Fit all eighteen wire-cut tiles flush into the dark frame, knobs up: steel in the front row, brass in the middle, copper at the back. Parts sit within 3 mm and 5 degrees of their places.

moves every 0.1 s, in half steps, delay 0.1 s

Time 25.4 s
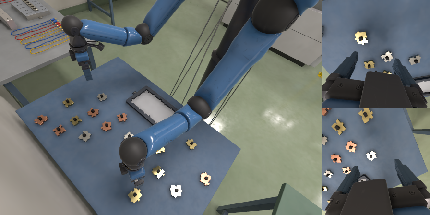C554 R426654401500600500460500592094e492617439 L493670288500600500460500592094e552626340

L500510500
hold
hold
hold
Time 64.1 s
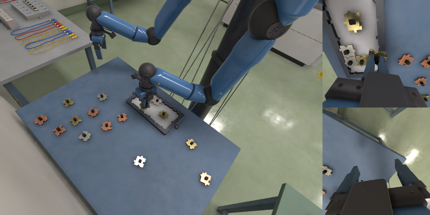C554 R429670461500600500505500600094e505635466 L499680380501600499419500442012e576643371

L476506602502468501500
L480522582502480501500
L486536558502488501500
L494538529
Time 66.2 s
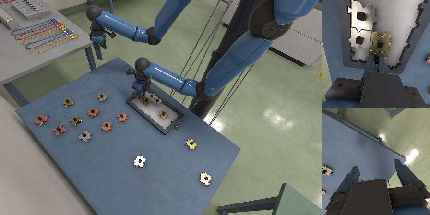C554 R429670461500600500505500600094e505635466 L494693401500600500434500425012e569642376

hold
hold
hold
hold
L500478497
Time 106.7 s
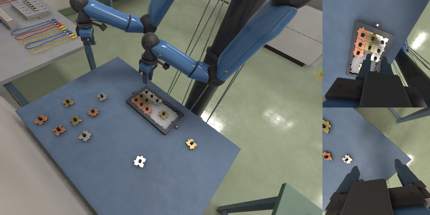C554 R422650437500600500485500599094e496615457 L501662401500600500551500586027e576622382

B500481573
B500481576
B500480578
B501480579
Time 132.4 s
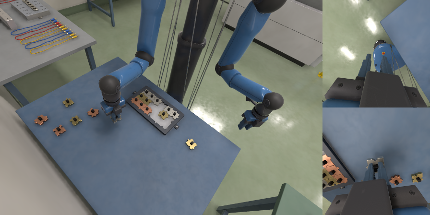C554 R467679356499600500427499432013e496642427 L631680351500600500400500497027e606644423

R587500545501418498500
R586500547500418500500
R586500547498418499500
R586500547500420497500
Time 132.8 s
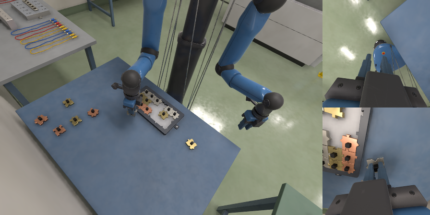C554 R484679365499600500474500404013e502644441 L631680351500600500400500497027e606644423

R584498545501420498500
R587498545501420498500
R589500546501422498500
R589504546501434498500
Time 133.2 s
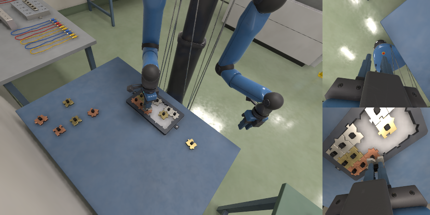C554 R505679376499600500542500409013e501643453 L631680351500600500400500497027e606643423

R584510545501450498500
R566524536500470497500
R546538522500486497500
R524538512
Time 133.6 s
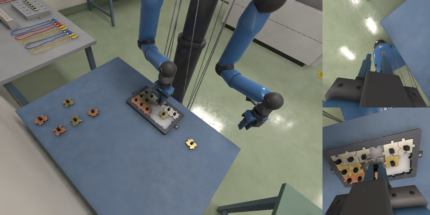C554 R523682386499600500574500433013e495642459 L631680351500600500400500497027e606643423

R506532502500500500500
R501518498
hold
R500498500
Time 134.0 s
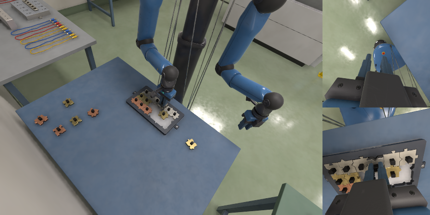C554 R526689387500600500576500435013e493641460 L631680351500600500400500497027e606644423

hold
hold
R502502501
R502506501
R500510500
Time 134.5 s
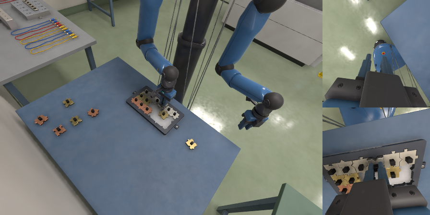C554 R526689388500600500575500434013e493641460 L631680351500600500400500497027e606643423

R500512500
R499512502
R499510502
R500506500
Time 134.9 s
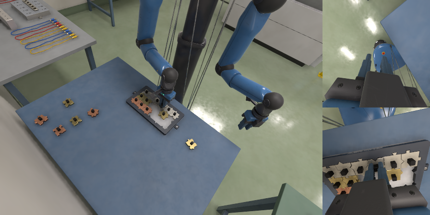C554 R526692388500600500575500434013e493641460 L631680351500600500400500497027e606643423

hold
hold
R502500501500500500515
hold
hold
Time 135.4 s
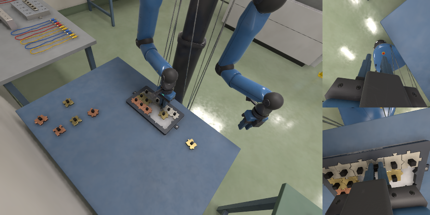C554 R526693388500600500575500434014e493641460 L631680351500600500400500497027e606643423

hold
R500500500
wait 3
R494478498
R483456496500502500500
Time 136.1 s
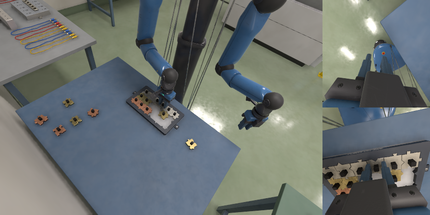C554 R526693388500600500575500434028e493641460 L631680351500600500400500497027e606643423

R450460488500510500500
R418476477500518500500
R401490473500528500500
R396496472500538500500
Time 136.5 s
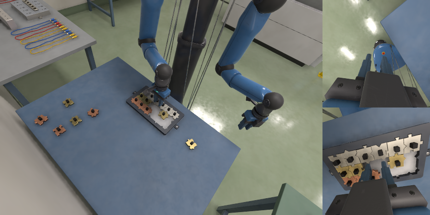C554 R515685385500600500570500429028e497641461 L631680351500600500400500497027e606643423

R395500471502544501500
R395500471500548503500
R395500471500548503500
R396500472500550503500
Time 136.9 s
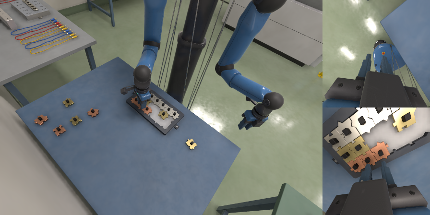C554 R492685378501600500544499410028e504642456 L631680351500600500400500497027e606644423

R396500472500550503500
R395500471500550503500
R395500471500550503500
R396500472500550500500
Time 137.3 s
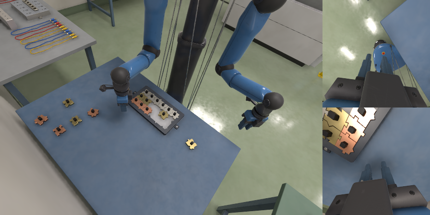C554 R469685372501600500508500400028e502644442 L631680351500600500400500497027e606644423

R396500472500550500500
R395500471500548503500
R395500471500548503500
R396500472502548501500
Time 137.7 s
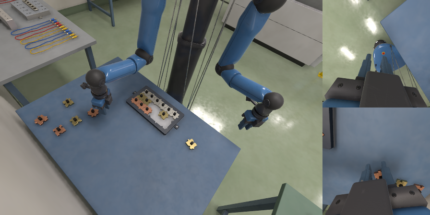C554 R446685366501600500470500404028e493642429 L631680351500600500400500497027e606643423

R396500472502544501500
R401500473499536502500
R412504475499524502500
R428510480500514503500
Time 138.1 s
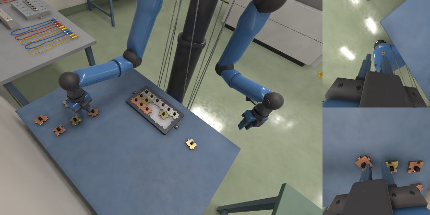C554 R423685359501600500441500419028e478637416 L631680351500600500400500497027e606643423

R453516488
R475518493499502502500
R491512495
hold
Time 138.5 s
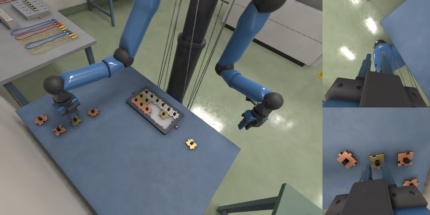C554 R412688357500600500436500423028e470633411 L631680351500600500400500497027e606644423

R502500501500500500500
R502500501
R500502500
R500512500
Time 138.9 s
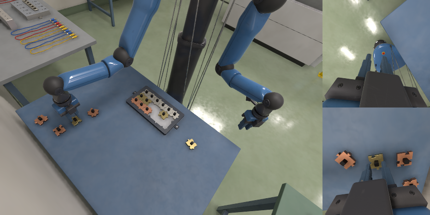C554 R412689356500600500436500423028e470632411 L631680351500600500400500497027e606643423

R500524500500500500495
R499526502
R499522502
R500512500
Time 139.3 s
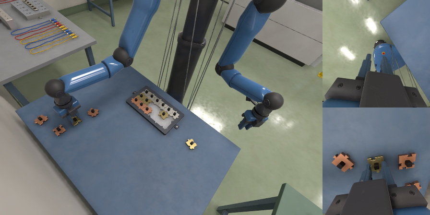C554 R412693356500600500436500423026e470632411 L631680351500600500400500497027e606644423

hold
hold
R500500500500500500477
hold
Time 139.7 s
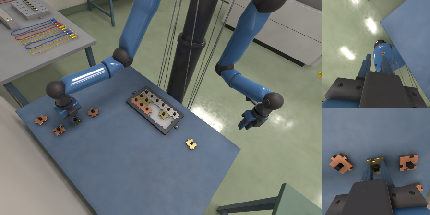C554 R412695356500600500436500423023e470632411 L631680351500600500400500497027e606643423

hold
hold
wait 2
R500478500
R504454501500502500500
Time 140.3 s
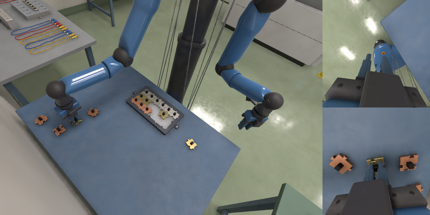C554 R412694356500600500436500423013e470632411 L631680351500600500400500497027e606643423

R524434502500506500500
R552430503500512500500
R576450505500520500500
R593476506501528498500
